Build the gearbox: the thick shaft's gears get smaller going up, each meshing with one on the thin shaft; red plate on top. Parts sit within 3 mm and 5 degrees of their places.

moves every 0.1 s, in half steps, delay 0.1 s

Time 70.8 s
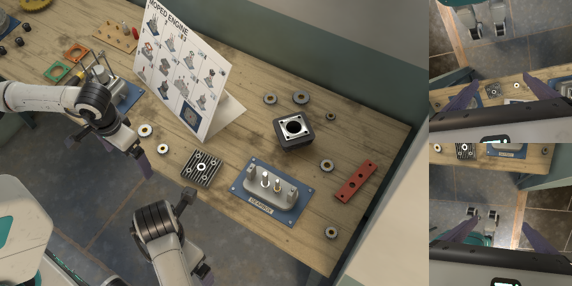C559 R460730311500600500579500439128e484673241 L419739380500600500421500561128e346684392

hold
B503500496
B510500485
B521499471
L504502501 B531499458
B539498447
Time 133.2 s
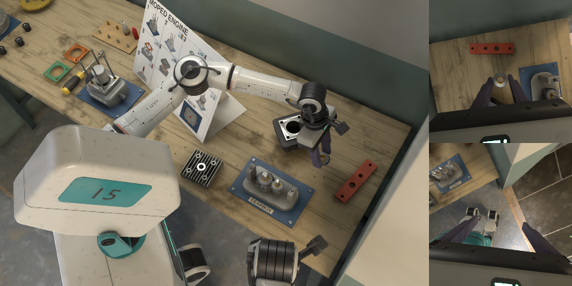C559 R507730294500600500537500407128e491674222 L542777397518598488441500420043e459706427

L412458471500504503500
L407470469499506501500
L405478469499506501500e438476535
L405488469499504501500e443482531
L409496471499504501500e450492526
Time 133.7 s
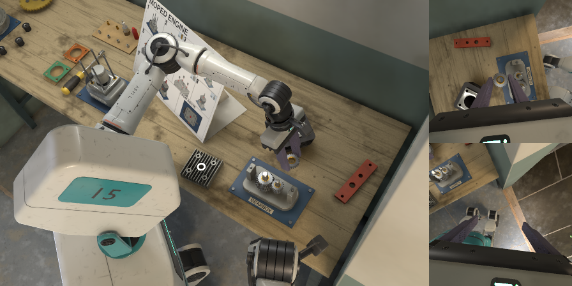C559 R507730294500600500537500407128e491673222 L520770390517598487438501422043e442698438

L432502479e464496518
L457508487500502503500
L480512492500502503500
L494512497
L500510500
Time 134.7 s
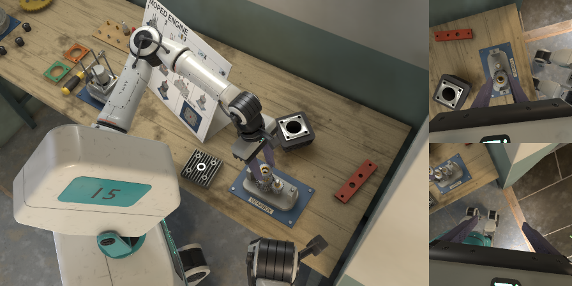C559 R507730294500600500536500407128e491673222 L506772386516598487436500423043e437699441

hold
L501504499
L501508499
L500510500
L499510499
L499512499
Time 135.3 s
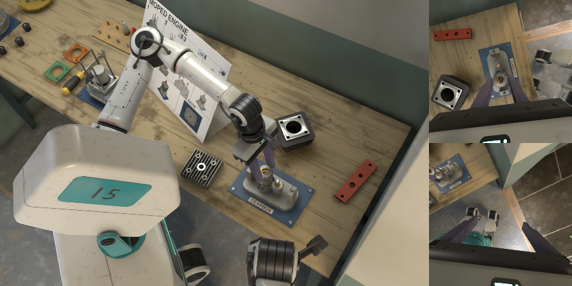C559 R507730294500600500537500407128e491673222 L506775385516598487436500423043e437700441

L500514500
L500518500
L500522500
L500522500
L500516500
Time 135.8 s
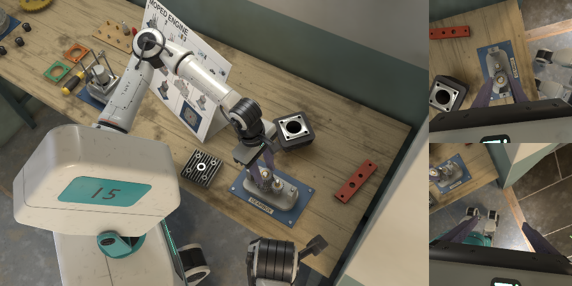C559 R507730294500600500537500407128e491673222 L506780385516598487436500423043e438702441

L500512500
L500508500
L500504500
hold
hold
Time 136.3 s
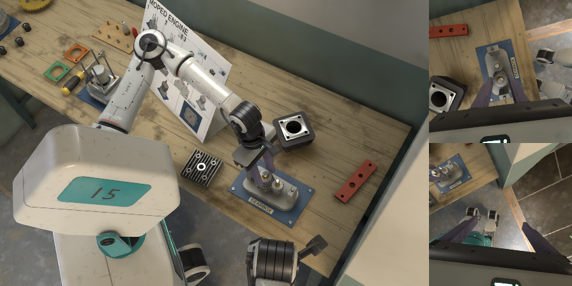C559 R507730294500600500536500407128e491673222 L506781386516598487436500423043e438703441

L500500500
hold
hold
hold
L500500500500500500515
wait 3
L499494501
L496476501499502499500
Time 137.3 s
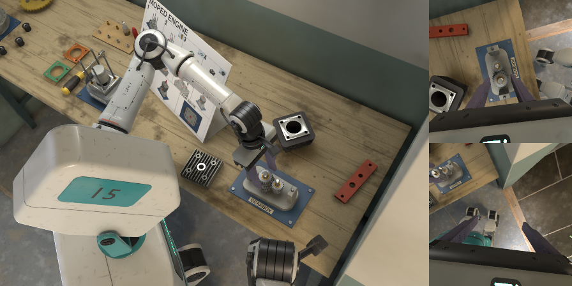C559 R507730294500600500536500407128e491673222 L506781386516598487436500423058e438702441

L480462509499504499500
L450462524499506499500
L426470534497510497505
L416482538496512496500
L413494538497510497500
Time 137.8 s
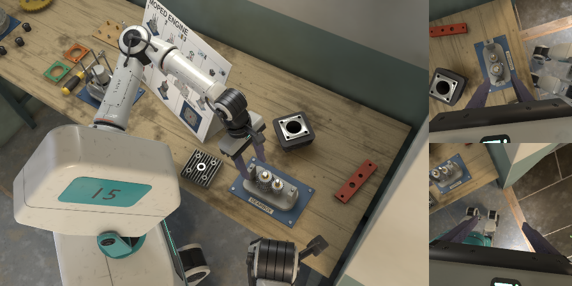C559 R507730294500600500537500407128e491673222 L492773392518597483430500428063e419705448

L410500539497510497500
L409504540496510499500
L410506541496512499500
L412510540496512499500
L412512540497510500500
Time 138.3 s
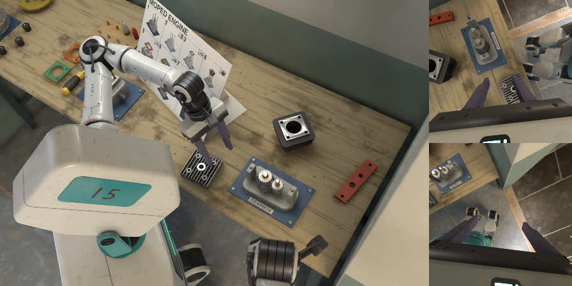C559 R507730294500600500537500407128e491673222 L470773402520596478424501435063e386720450

L412514540497510500500
L412516540496510499500e403576451
L412520540497508500500
L412524540500506500500
L413528538
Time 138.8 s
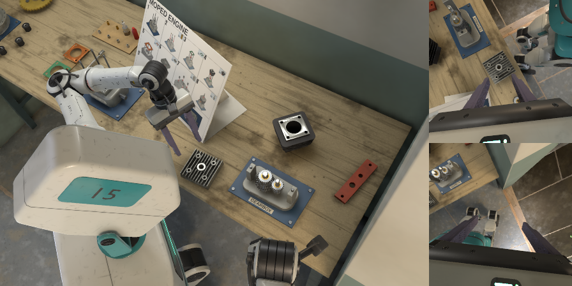C559 R507730294500600500537500407128e491674222 L446777413520594473419501441063e359740435

L416532538500500503500e425520425
L424536535e432494429
L444536527e452492446
L468530516e475500468
L486520509
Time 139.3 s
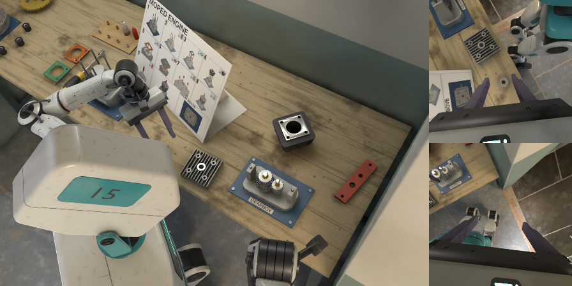C559 R507730294500600500536500407128e491673222 L426787421520594473419500441063e344743418

L494510503
hold
hold
hold
L500516500
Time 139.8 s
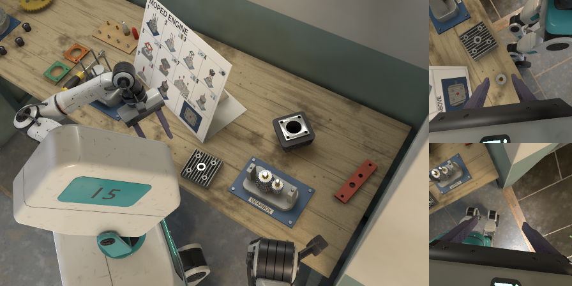C559 R507730294500600500536500407128e491673222 L425788422519594473419500441063e343743417

L499534499
L497538500
L497534500e494508489
L499526499
L500516500500500500460
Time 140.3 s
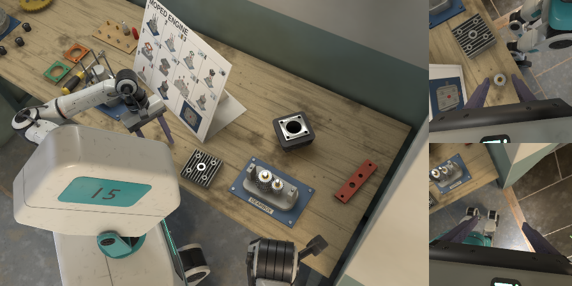C559 R507730294500600500536500407128e491673222 L425797421519594473419500441063e342744415

L500508500500500500460
L501504501501500499460
L500502500500500500460
L500500500500500500460
L500500500
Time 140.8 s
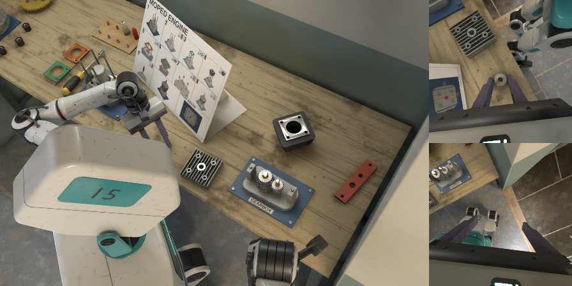C559 R507730294500600500536500407128e491673222 L425798422519594473419500441040e342744415

hold
hold
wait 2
L501482499
L507460496
L525440488e526494536
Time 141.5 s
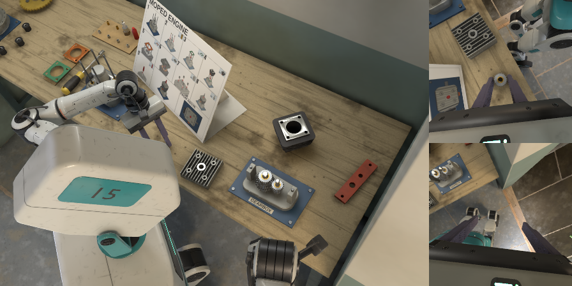C559 R507730294500600500537500407128e491673222 L426794421519594474419500441040e342743416

L548428479e542490560
L564434470e558476575
L574446463e568466579
L583456460499496499500e576458576
L588464460499492499500e589452572
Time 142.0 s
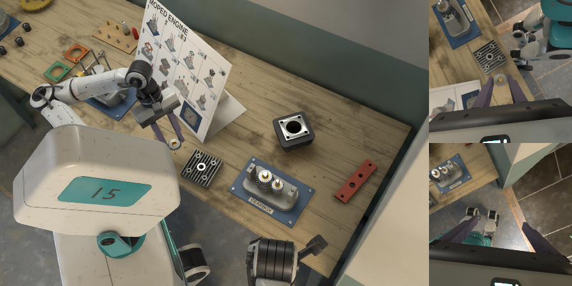C559 R507730294500600500536500407128e491673222 L446777412519595474420500440040e359736436

L590472459499486499500
L591476457499480499500
L593480459500478497500
L594484460500478497500
L594486457499478499500
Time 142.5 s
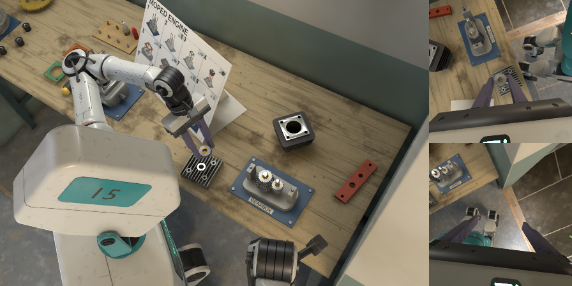C559 R507730294500600500537500407128e491673222 L471771400523595478432499427040e387721450

L594488457499478499500e609446511
L594490460500478497500
L595490461500476497500
L595494459500478497500
L595498459500478497500
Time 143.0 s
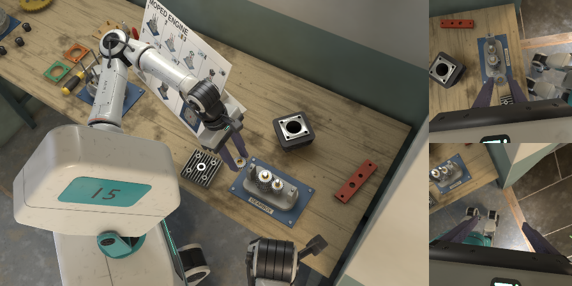C559 R507730294500600500537500407128e491673222 L494769389527595483447500415040e419707449

L594500460500478497500
L587502464500480497500
L567504473500484497500
L542506485500490497500e536490479
L521510495499494499500
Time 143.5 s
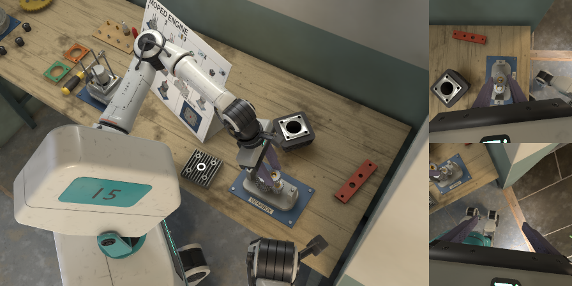C559 R507730294500600500537500407128e491673222 L514770380530595488461500408040e440703440

L507510501
L500508503
L499504501
L500504500
hold
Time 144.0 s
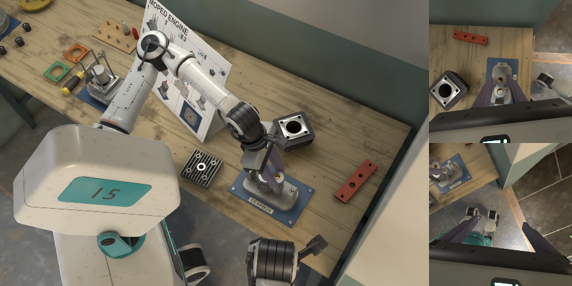C559 R507730294500600500537500407128e491673222 L515772380530595487462499407040e440703440

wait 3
L500502500
L500506500
L500510500
L500512500
L500512500
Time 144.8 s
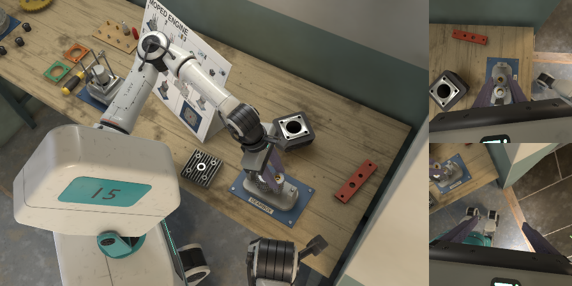C559 R507730294500600500536500407128e491673222 L515774380530595487462500407040e441704441

L500512500
L500518500
L500522500
L500520500
L500516500
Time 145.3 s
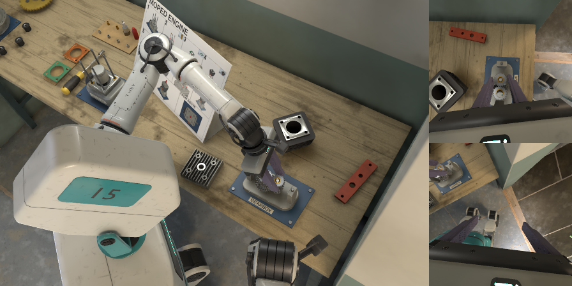C559 R507730294500600500536500407128e491673222 L515779380530595487462500407040e441707441

L500512500
L500508500
L500504500
hold
hold
L500502500500500500515
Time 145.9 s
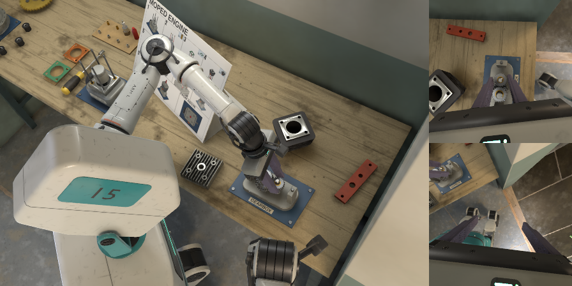C559 R507730294500600500537500407128e491673222 L515781380530594487462500407040e441707441

hold
hold
hold
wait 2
L501488501500498500500
L503468500501494499500
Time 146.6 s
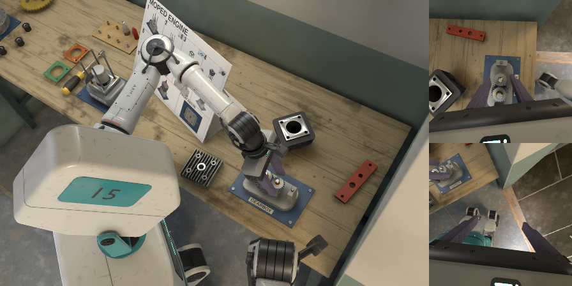C559 R507730294500600500536500407128e491673222 L515781380530595487462500407055e441707441

L516454501500486497500
L537448505497476494500e510468484
L558454509497468492505e522472477
L571472510500466492500e535484472
L578490511500466492500e545492468
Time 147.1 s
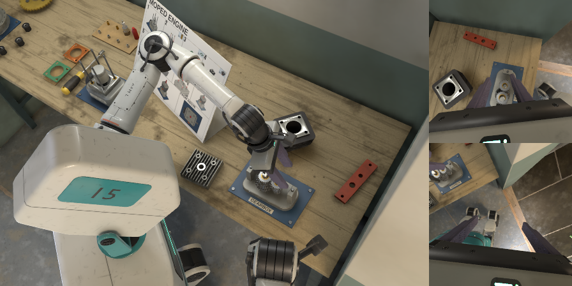C559 R507730294500600500536500407128e491673222 L524769381537593493482500402058e446701436

L582500513500466492500e547498465
L582508513500466492500e549502461
L581516511501468490500e549506458
L581520511501468490500e550508454
L578524511501466490500
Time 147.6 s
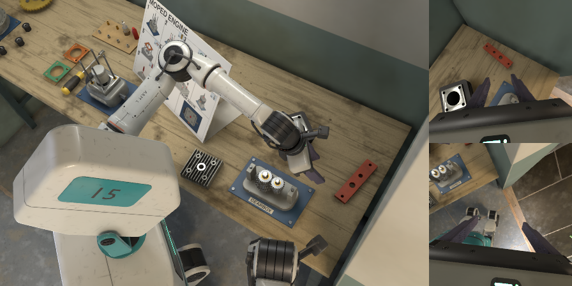C559 R507730294500600500536500407128e491673222 L549772385544590508517500402060e460702425

L578528511503466491500
L577532510503466491500
L574538510504466490500
L570544511504468490500
L555544509504472493500
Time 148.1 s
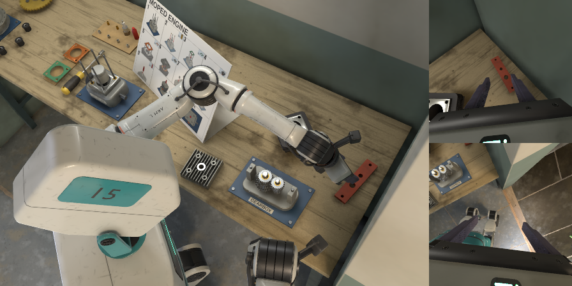C559 R507730294500600500536500407128e491673222 L570781388545586524548500412060e474710407

L537540505504478493500
L520530502503486494500
L509518503503492497500
hold
hold
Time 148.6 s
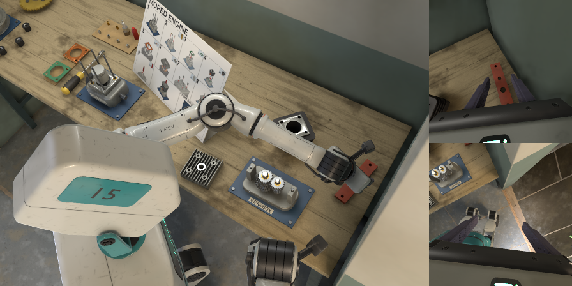C559 R507730294500600500537500407128e491673222 L575788389544584532559500419060e479716398

L500502500
hold
hold
L500516500
L497532500
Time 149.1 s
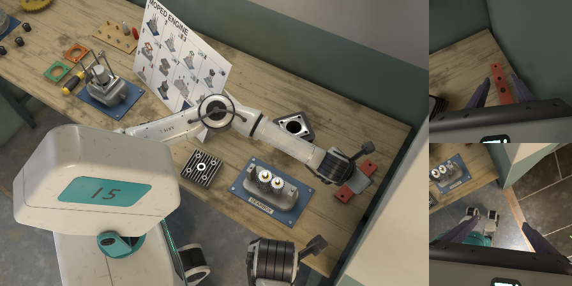C559 R507730294500600500537500407128e491673222 L575788389544584532559500419060e479717398

L497538500
L499532501
L500526500
L500516500500500500460
L500508500500500500460
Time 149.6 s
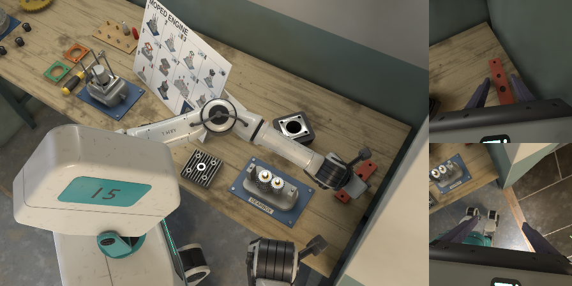C559 R507730294500600500536500407128e491673222 L575797389544584532559500419060e479721398

L500504500500500500460
L500502500500500500460
L500502500500500500490
L500502500500500500490
L500502500500502500490
